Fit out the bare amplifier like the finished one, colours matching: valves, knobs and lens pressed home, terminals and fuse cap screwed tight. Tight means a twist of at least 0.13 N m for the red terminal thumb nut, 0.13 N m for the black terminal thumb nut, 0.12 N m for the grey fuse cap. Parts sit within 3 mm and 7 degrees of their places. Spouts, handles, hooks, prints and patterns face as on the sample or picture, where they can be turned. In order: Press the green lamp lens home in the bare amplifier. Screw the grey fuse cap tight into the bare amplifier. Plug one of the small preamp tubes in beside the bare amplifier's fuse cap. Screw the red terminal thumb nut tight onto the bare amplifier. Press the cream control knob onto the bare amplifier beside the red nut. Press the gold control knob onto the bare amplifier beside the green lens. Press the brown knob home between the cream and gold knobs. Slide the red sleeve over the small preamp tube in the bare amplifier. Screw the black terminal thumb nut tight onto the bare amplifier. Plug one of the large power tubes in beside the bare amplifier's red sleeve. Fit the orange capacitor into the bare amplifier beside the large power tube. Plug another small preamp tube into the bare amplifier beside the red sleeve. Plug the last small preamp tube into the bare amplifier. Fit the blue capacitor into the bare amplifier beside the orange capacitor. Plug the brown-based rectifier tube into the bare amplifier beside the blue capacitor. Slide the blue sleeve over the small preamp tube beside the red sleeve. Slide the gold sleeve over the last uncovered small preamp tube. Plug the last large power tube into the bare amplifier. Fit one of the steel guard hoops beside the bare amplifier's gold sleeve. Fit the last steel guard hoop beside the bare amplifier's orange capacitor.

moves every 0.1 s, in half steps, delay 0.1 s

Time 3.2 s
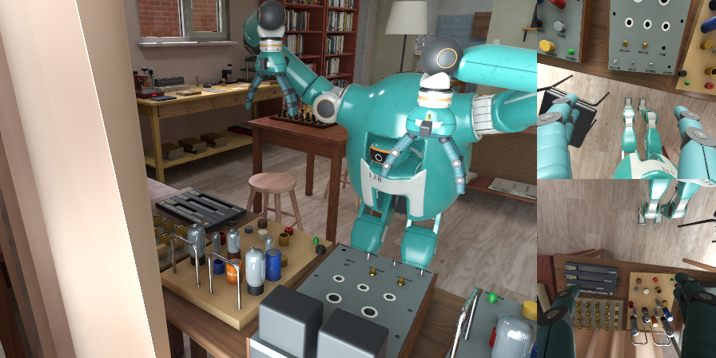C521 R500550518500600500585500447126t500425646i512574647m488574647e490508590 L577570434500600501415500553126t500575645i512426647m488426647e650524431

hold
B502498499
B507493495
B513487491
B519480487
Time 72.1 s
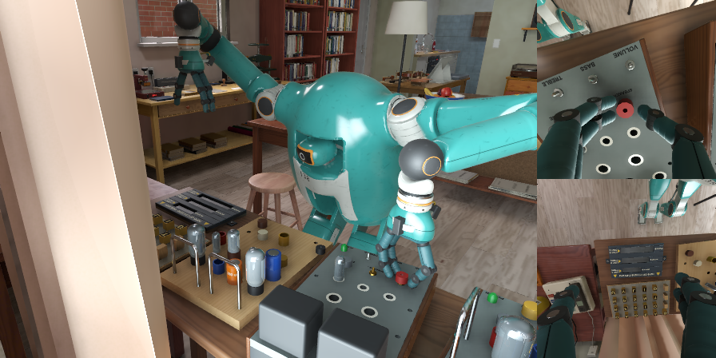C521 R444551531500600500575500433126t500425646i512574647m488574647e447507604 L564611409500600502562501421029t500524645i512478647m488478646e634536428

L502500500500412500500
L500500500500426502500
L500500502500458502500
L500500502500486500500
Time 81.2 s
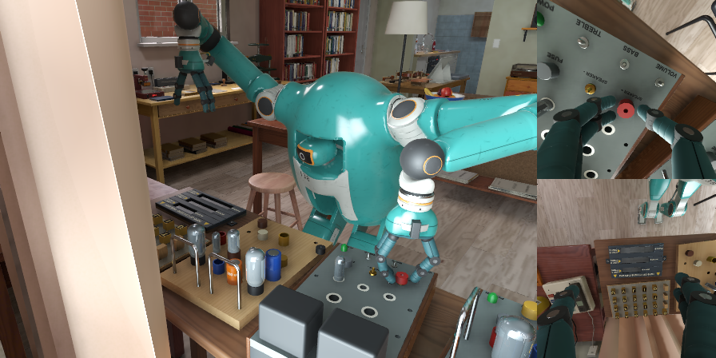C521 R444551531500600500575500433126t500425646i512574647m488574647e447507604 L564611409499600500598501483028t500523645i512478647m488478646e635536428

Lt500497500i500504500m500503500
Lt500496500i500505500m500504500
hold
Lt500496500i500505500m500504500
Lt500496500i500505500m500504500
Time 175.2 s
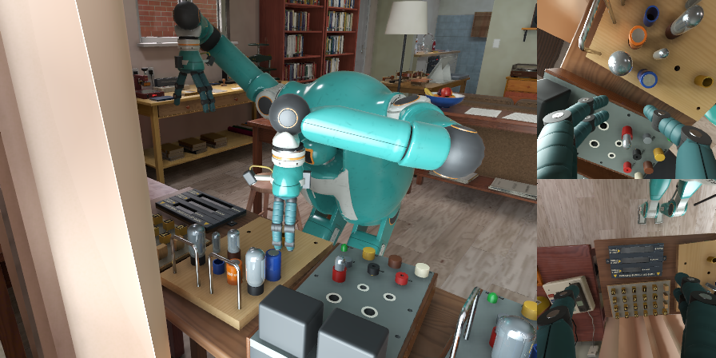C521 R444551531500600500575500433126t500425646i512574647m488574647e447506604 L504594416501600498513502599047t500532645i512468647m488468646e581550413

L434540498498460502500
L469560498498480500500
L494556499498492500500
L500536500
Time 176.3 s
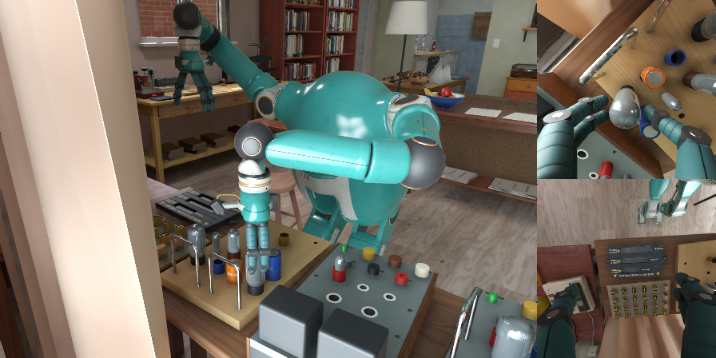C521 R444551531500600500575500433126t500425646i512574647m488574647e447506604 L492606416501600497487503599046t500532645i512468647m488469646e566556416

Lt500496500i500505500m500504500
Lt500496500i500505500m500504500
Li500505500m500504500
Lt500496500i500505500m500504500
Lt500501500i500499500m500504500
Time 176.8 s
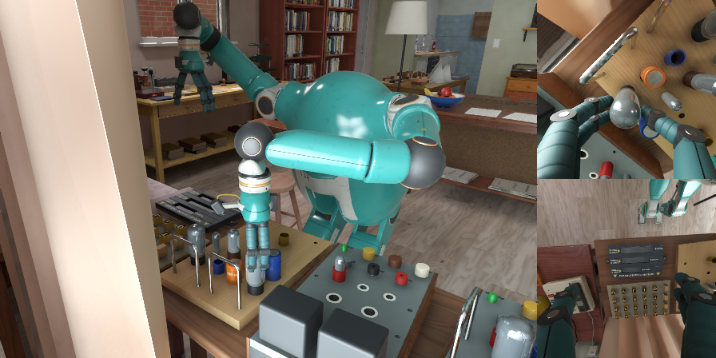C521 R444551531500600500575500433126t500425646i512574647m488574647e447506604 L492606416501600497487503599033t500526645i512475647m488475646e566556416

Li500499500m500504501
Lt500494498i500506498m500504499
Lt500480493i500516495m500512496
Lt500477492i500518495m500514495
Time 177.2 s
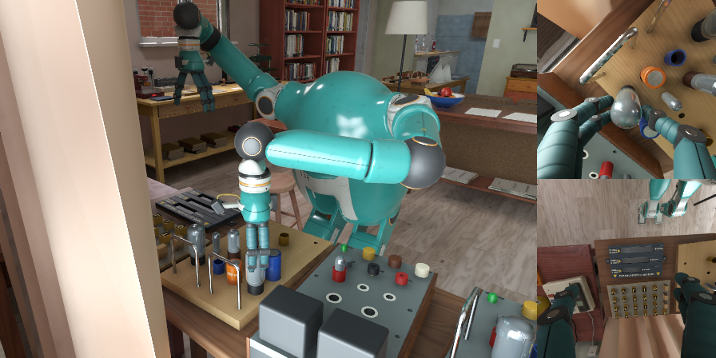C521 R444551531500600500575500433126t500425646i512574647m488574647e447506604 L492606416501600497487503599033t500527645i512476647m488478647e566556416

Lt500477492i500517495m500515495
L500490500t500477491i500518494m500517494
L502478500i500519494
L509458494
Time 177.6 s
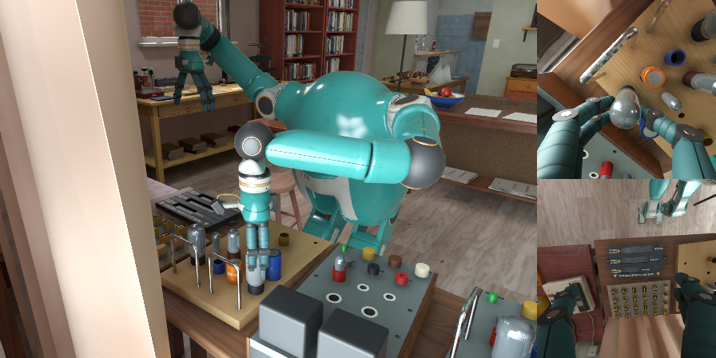C521 R444551531500600500575500433126t500425646i512574647m488574647e447506604 L492606416501600497487503599029t500524645i512477646m488478646e566556416

L522442489500498500500
L547442480500494500500
L569454469500492500500
L579466460500492500500
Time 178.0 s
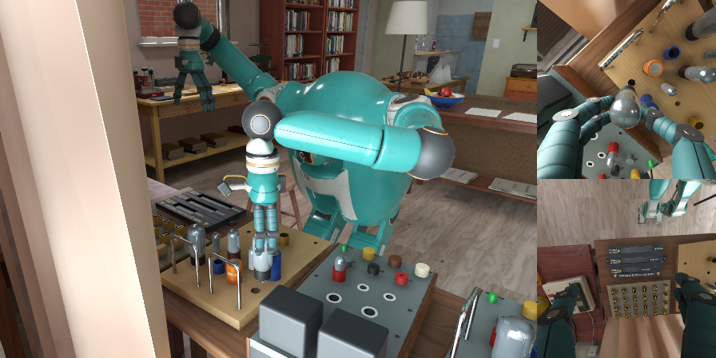C521 R444551531500600500575500433126t500425646i512574647m488574647e447506604 L498595414501600496485504599029t500524645i512477646m488478646e571550415

L583476460500490498500
L583484460500490498500
L583486460500492500500
L576498463500492500500
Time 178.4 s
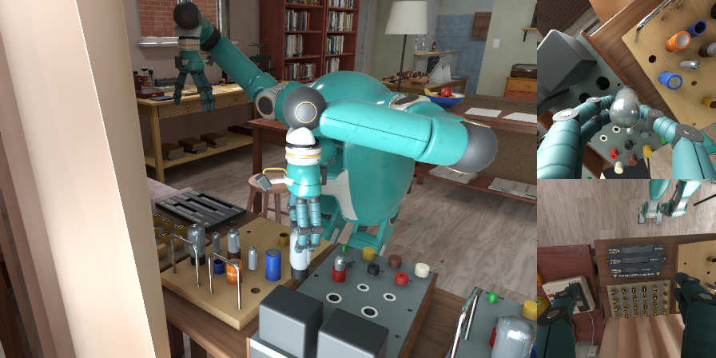C521 R444551531500600500575500433126t500425646i512574647m488574647e447506604 L515589405501600496478504597029t500524645i512477646m488478646e588547413

L561512470500494498500
L537520482500496498500
L513520493
L502512500
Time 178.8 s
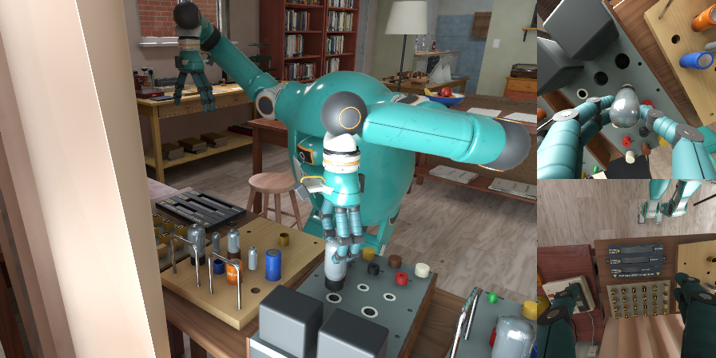C521 R444551531500600500575500433126t500425646i512574647m488574647e447506604 L529591398502600496473504596029t500524645i512477646m488478646e600547413

L500504500
hold
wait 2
L500502500
L500504502498500502500
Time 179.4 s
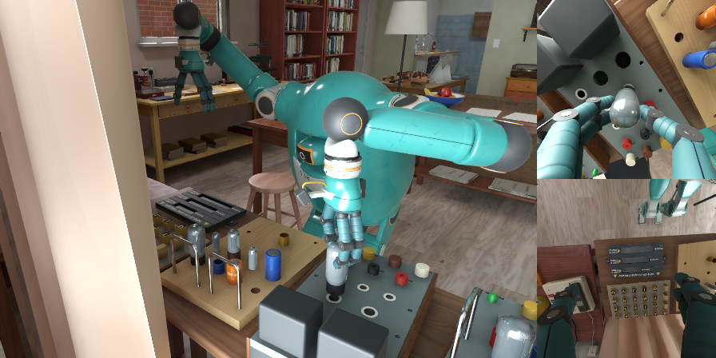C521 R444551531500600500575500433126t500425646i512574647m488574647e447506604 L529593398502600496473505596029t500524645i512477646m488478646e601547413

L500508502
L500510500
L498510500e500498500
L498510500e500498500
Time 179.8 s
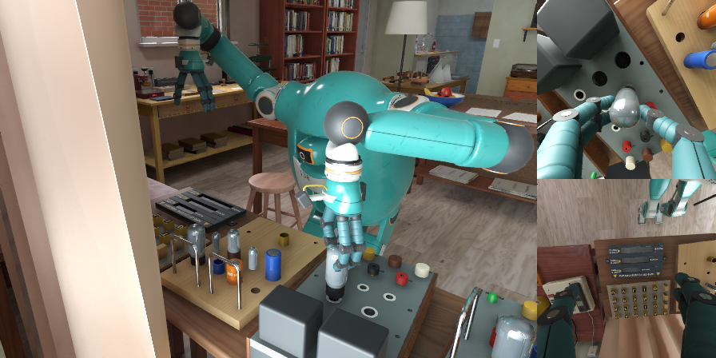C521 R444551531500600500575500433126t500425646i512574647m488574647e447506604 L529594398501600495473505596029t500524645i512477646m488478646e601547414

L500510500e500498500
L502512500e500500500
L500512500e500502500
L500512500e502508500
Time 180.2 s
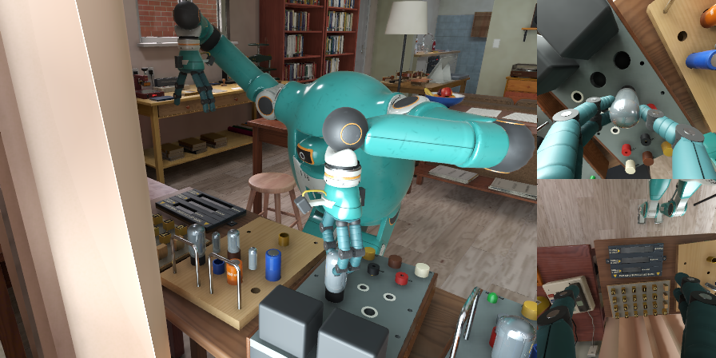C521 R444551531500600500575500433126t500425646i512574647m488574647e447506604 L529597398501600495473505596029t500524644i512477646m488478646e602547414

L500514500t500476491i500520493m500519493e502508500
L500518500t500473488i500523491m500521491
L500522500t500471486i500525490m500524490
L502526500t500469485i500526489m500525489
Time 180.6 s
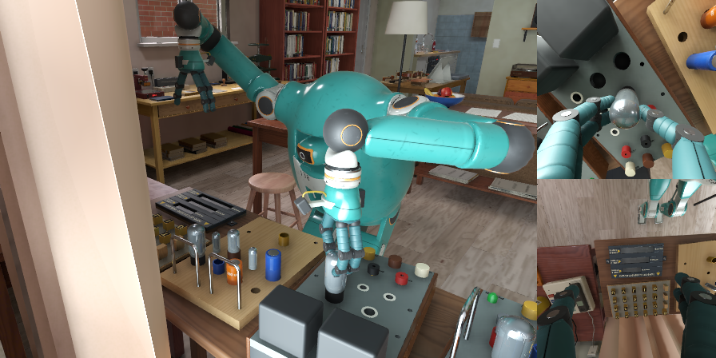C521 R444551531500600500575500433126t500425646i512574647m488574647e447506604 L529597398500600495473505596028t500523644i512478646m488478645e602548414

L502530500i500526490m500524491
L502534500
L502538498
L499502496502500500500
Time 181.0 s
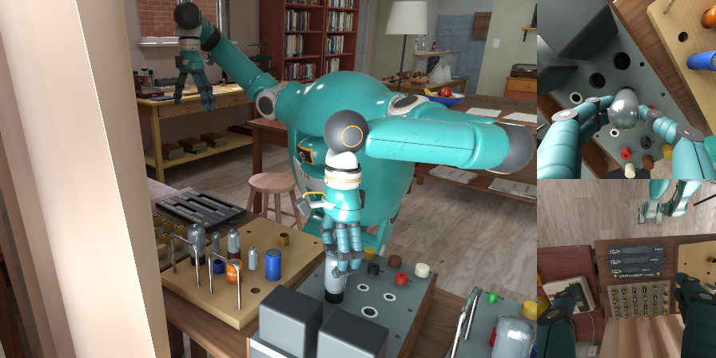C521 R444551531500600500575500433126t500425646i512574647m488574647e447506604 L529598398500600494473506596028t500522643i512477646m488477645e602548414

L500502498502500498500
hold
hold
hold
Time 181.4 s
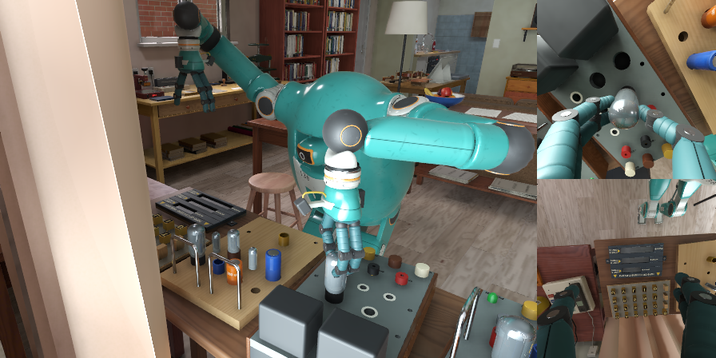C521 R444551531500600500575500433126t500425646i512574647m488574647e447507604 L529597398500600494473506596028t500522644i512477646m488477646e602548414

hold
L502502500502500500500
hold
hold
hold
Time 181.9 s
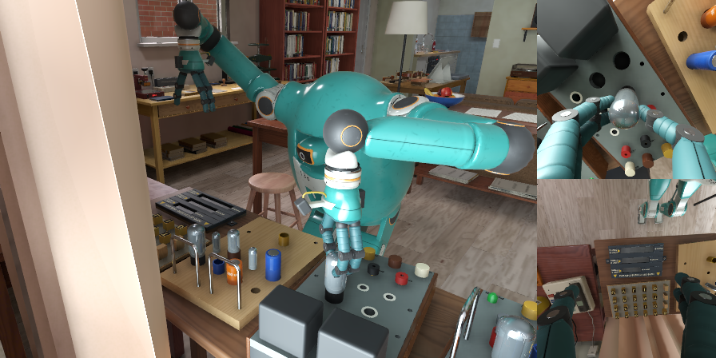C521 R444551531500600500575500433126t500425646i512574647m488574647e447507604 L529597398501600495473505596032t500525644i512476646m488477646e602548414

Lt500484494i500514496m500513496
L500504498t500501500i500501500m500501500
Lt500501500i500499500m500499500
L500504500t500502500i500497500m500497500
Lt500502500i500496500m500496500
L500502500t500503500i500496500m500496500
L500490500
L500474500i500498500m500498500
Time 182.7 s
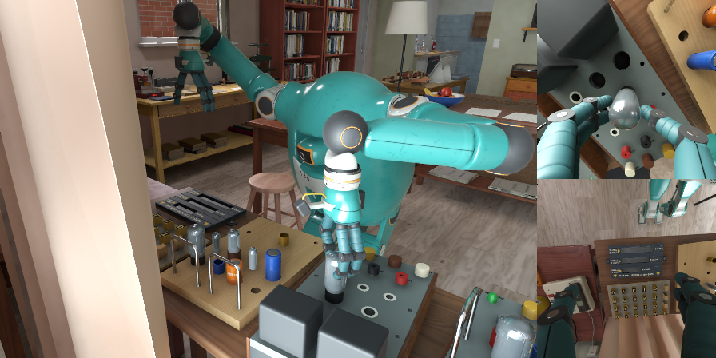C521 R444551531500600500575500433126t500425646i512574647m488574647e447507604 L529597398501600495473505596038t500528644i512472646m488473646e602548414

L497450503500496500500t500502500i500498500m500498500
L486438509500490500500t500502501
L453456527500474500500t500503501
L423486541500458500500m500499500e423492496
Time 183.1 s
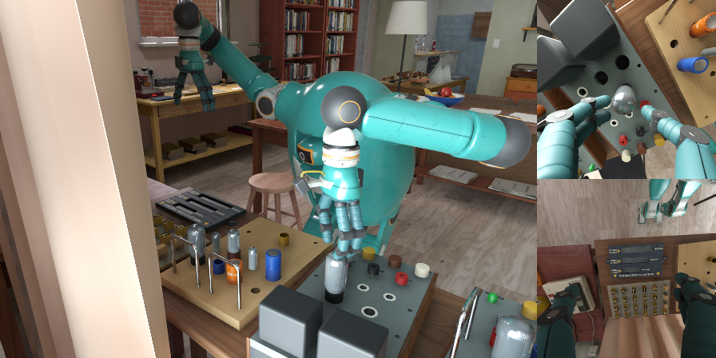C521 R444551531500600500575500433126t500425646i512574647m488574647e447507604 L526587400501600495467505594042t500529644i512470646m488471646e600545414

L408512548502450498500m500499501e412490500
L406524549502448500500e409496505
L409528550500448500500e408510510
L409528550500448500500
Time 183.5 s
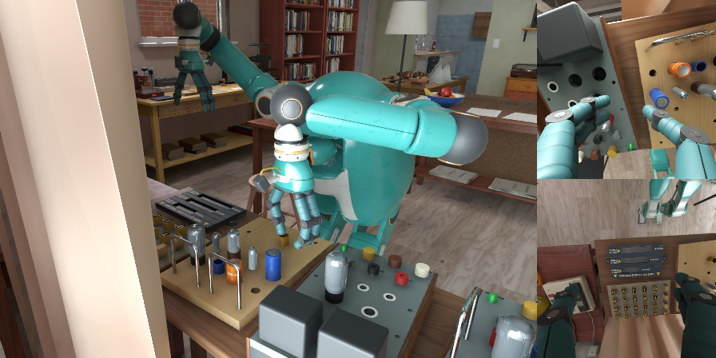C521 R444551531500600500575500433126t500425646i512574647m488574647e447506604 L504590412504600497432505573044t500531645i512470646m488470647e576544414

L408532548500448500500
L410534548500450500500
L421548544500454502500
L436566534500462502500
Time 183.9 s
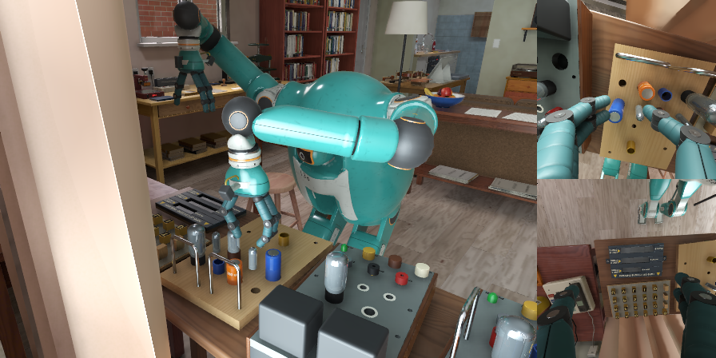C521 R444551531500600500575500433126t500425646i512574647m488574647e447506604 L485599422505600499410505543044t500531645i512470646m488470647e557549420

L465578518500476500500
L489576504
L500558500
L500534500500500502500
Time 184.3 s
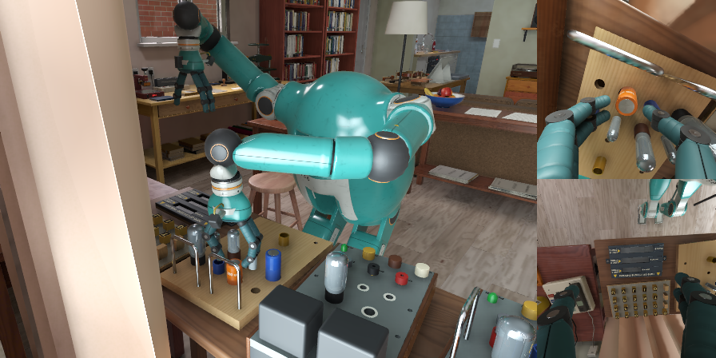C521 R444551531500600500575500433126t500425646i512574647m488574647e447506604 L481614425506600500406506533044t500531645i512470646m488470647e552557422

L500514500
hold
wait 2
Lt500496500i500504500m500506499
hold
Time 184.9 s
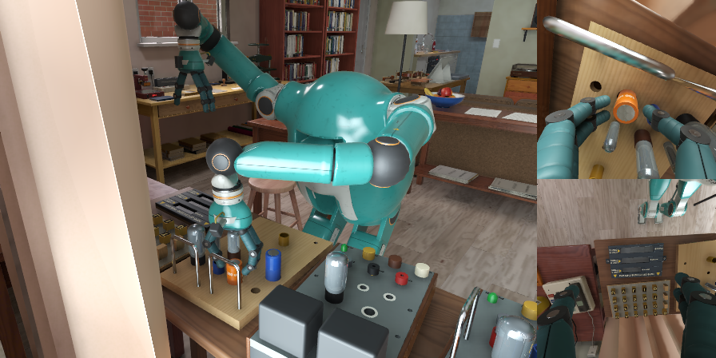C521 R444551531500600500575500433126t500425646i512574647m488574647e447506604 L481616425505600500406505533044t500531645i512470646m488470647e553558422

L500502500i500504501m500505500
Lt500496500i500504500m500504500
Lt500496500i500505500m500504500
Li500505500m500505500
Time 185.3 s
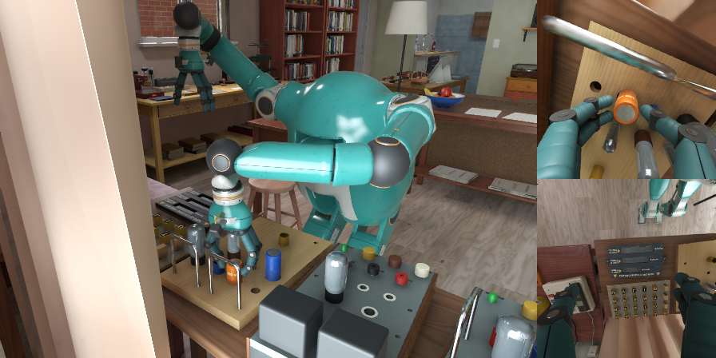C521 R444551531500600500575500433126t500425646i512574647m488574647e447506604 L481616425505600500406505533035t500527645i512474647m488475646e553558422

Lt500496500i500505500m500504500
Lt500496500i500505500m500504500
Lt500501500i500505500m500501500
Lt500494498i500505498m500505498
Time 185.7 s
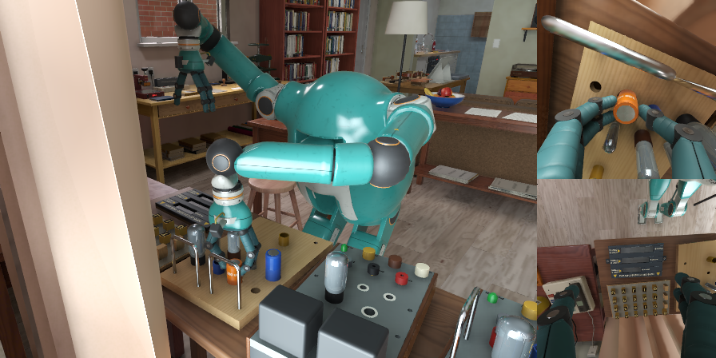C521 R444551531500600500575500433126t500425646i512574647m488574647e447506604 L481616425505600500406505533027t500524645i512479647m488479647e553558422

Lt500481493i500515495m500515495
L500500500t500469485i500523490m500523490
L500494500t500467483i500525489m500525490
L500482500i500526488m500525489
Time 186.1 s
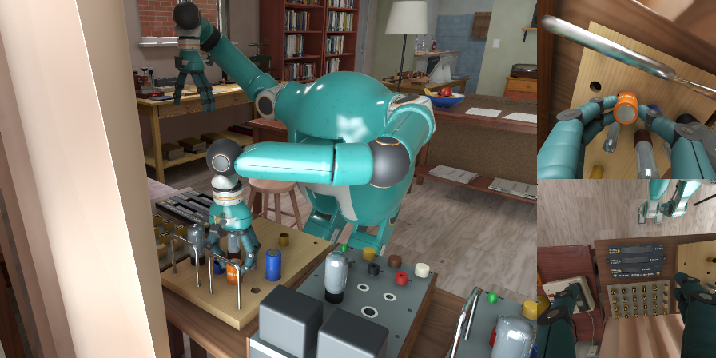C521 R444551531500600500575500433126t500425646i512574647m488574647e447507604 L481616425505600500406505533023t500521644i512481646m488481646e553557422

L502460498500490500500m500526489
L505438495500474500500
L514428487500454500500
L524432477500436500500
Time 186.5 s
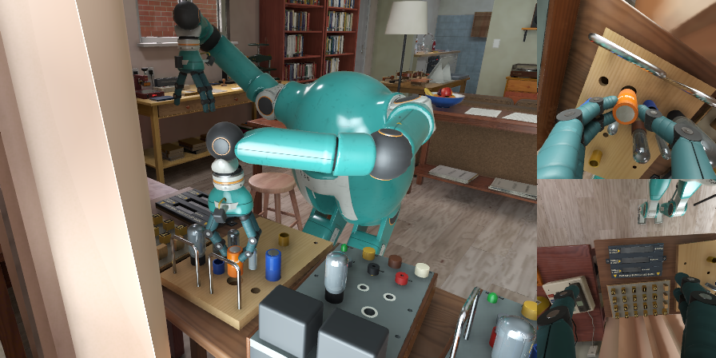C521 R444551531500600500575500433126t500425646i512574647m488574647e447506604 L482604423505600500401505514023t500521644i512481646m488481646e554552421

L530448469500428500500
L533464464500424500500
L533476464502424498500
L533484464500424498500
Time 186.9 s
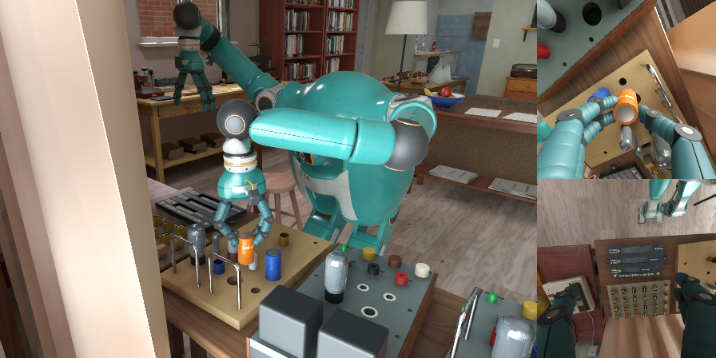C521 R444551531500600500575500433126t500425646i512574647m488574647e447507604 L489595416505600503409506459023t500521644i512481646m488481646e560548418

L535492464500424500500
L535496464500424500500
L535498464500424500500
L535500464500424500500
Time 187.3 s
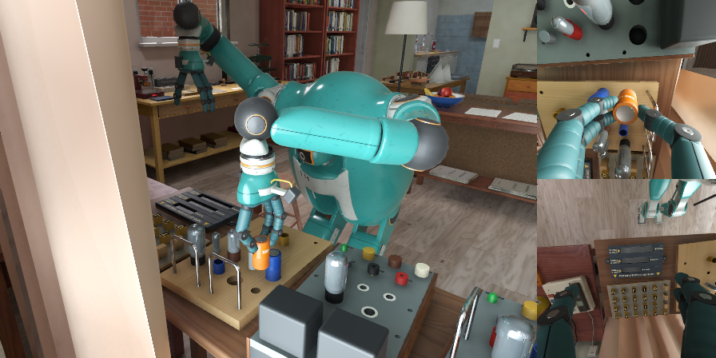C521 R444551531500600500575500433126t500425646i512574647m488574647e447507604 L497594408503600505447506416023t500521644i512481646m488481646e568547416

L535502464500424500500
L533502464500424500500
L535502464500422500500
L535502464500422500500
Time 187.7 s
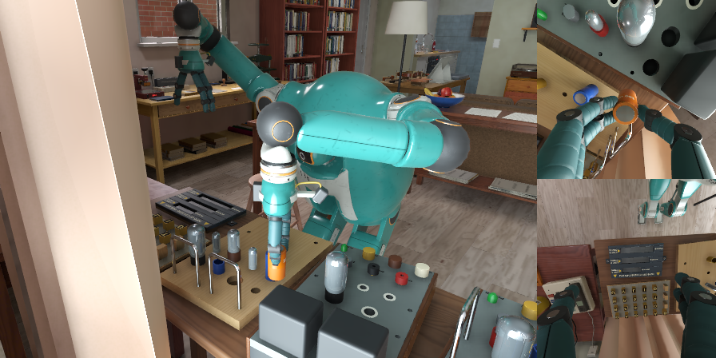C521 R444551531500600500575500433126t500425646i512574647m488574647e447507604 L503594401500600506494506400023t500521644i512481646m488481646e574547414

L536504466500424500500
L534506466502424500500e534494497
L532512467500428500500
L528518469500436500500
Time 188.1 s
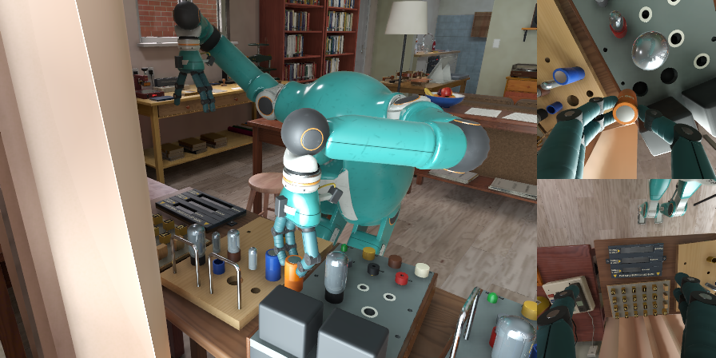C521 R444551531500600500575500433126t500425646i512574647m488574647e447507604 L511596392496600505555506417023t500521644i512481646m488481646e584547413

L522524479500452500500
L512524487500470500500
L505518495500484500500
hold
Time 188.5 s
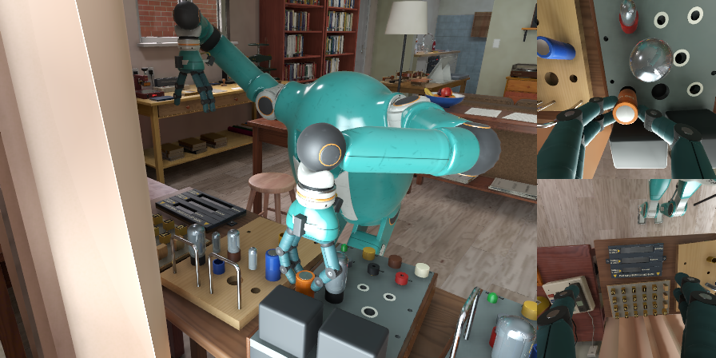C521 R444551531500600500575500433126t500425646i512574647m488574647e447507604 L514600389495600504574506433023t500521644i512481646m488481646e587548413

L500502500
hold
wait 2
L498502502
L498506502
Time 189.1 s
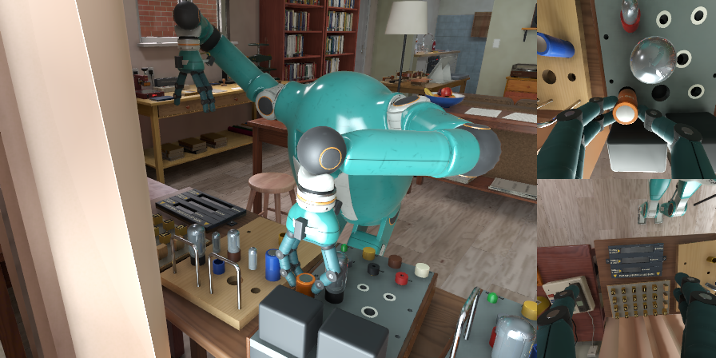C521 R444551531500600500575500433126t500425646i512574647m488574647e447506604 L514601389495600504575506434023t500521644i512481646m488481646e587549413

L500510502
L500512500502500500500
L500510500
L500510500
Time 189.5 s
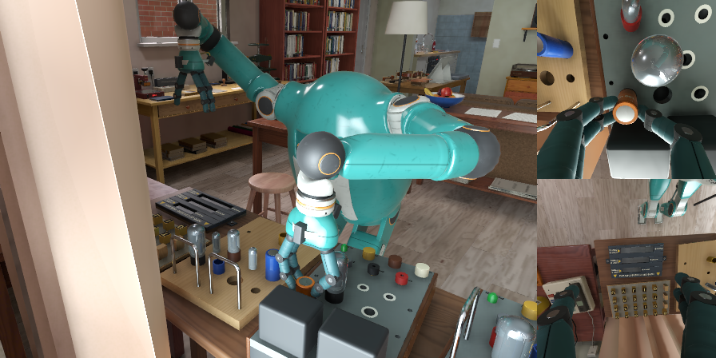C521 R444551531500600500575500433126t500425646i512574647m488574647e447506604 L514603389496600505575506434023t500521644i512481646m488481646e587550413

L500510500
L500514500
L500518500
L500518500
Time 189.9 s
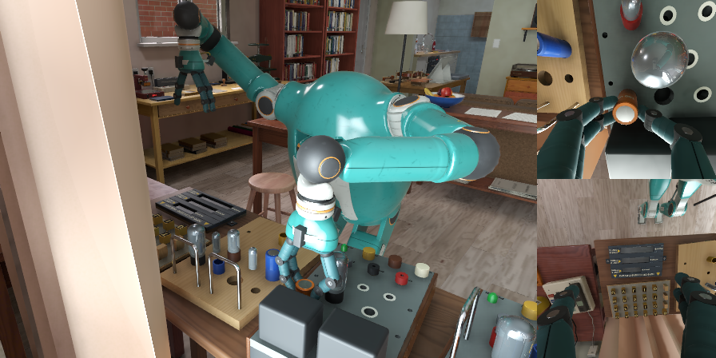C521 R444551531500600500575500433126t500425646i512574647m488574647e447506604 L514604389495600505575507434023t500521644i512481646m488481646e587550413

L500520500
L500524500
L500526500
L500524500
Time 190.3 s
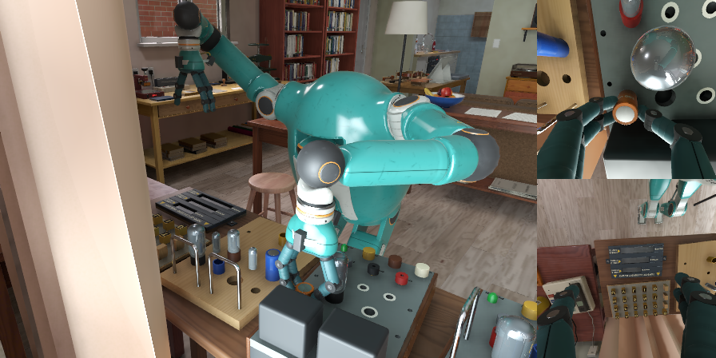C521 R444551531500600500575500433126t500425646i512574647m488574647e447506604 L514607389495600505575507434022t500521644i512481646m488481646e587552413

L500524500
L500526500
L500532500
L500536500
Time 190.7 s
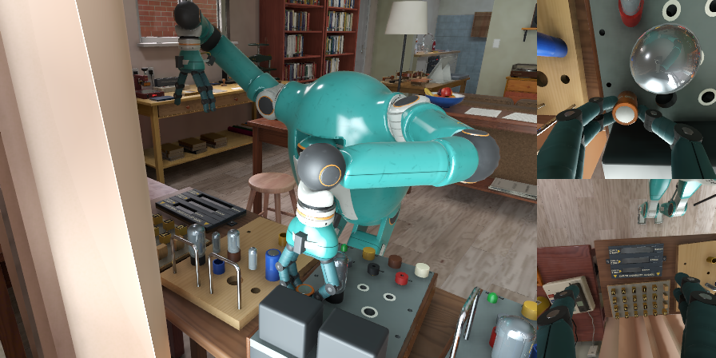C521 R444551531500600500575500433126t500425646i512574647m488574647e447506604 L514607389495600504575507434022t500520644i512481646m488481646e587552413

L500540500
L499502496500500500500
L500502498502500498500
hold
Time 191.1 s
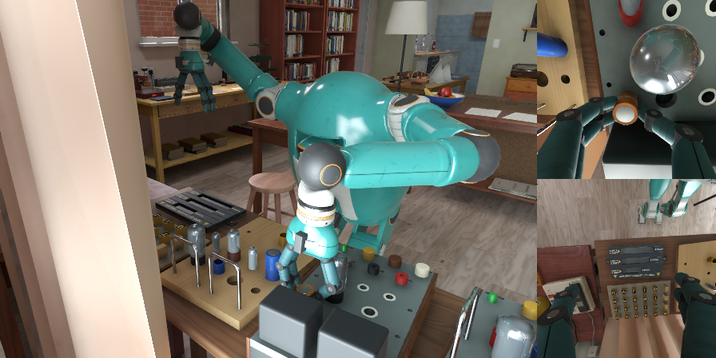C521 R444551531500600500575500433126t500425646i512574647m488574647e447507604 L514607389495600505575507434022t500521643i512481646m488481646e587552413

hold
R500500500
hold
Lt500477490i500519493m500518493
L500506500500500498500t500493498i500506499m500506499
L500508500t500501500i500499500m500499500
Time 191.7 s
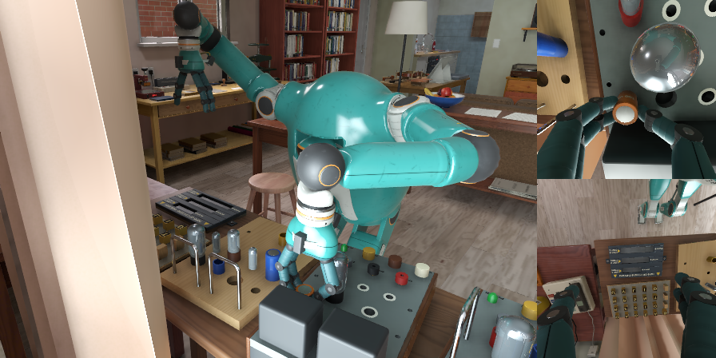C521 R444551531500600500575500433126t500425646i512574647m488574647e447507604 L514607389495600505575507434023t500521644i512481646m488481646e587552413

Lt500502500i500498500m500498500
L500508500t500503500i500497500m500497500
Li500497500m500497500
L500500500t500502500
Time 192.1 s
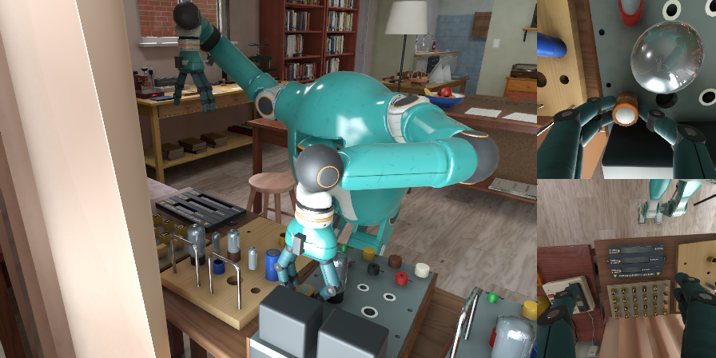C521 R444551531500600500575500433126t500425646i512574647m488574647e447507604 L514608389496600505575506434029t500524644i512478646m488478646e587552413

L500488500t500501500i500498500m500498500
L498474502t500501501i500497500m500497500
L497452505500502500500t500502501m500497500
L492438512500506500500
